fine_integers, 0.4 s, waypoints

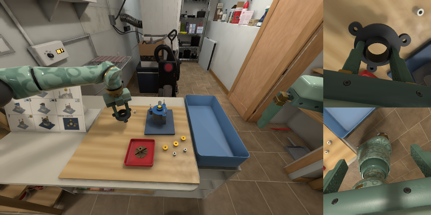R 382 -267 285, 0 0 -100, -32 -95 0, 110. L 544 280 110, 1 1 -100, 64 -77 0, 43. Camera 178 14 493, 75 12 -65, 16 -99 0
38157,-26667,28471,-30968,5108,79,11000,54421,27969,11001,-29478,-10713,-175,4321

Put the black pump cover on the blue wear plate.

38188,-26681,28452,-30966,5102,79,11000,55794,22872,19529,-29450,-10694,-115,3827
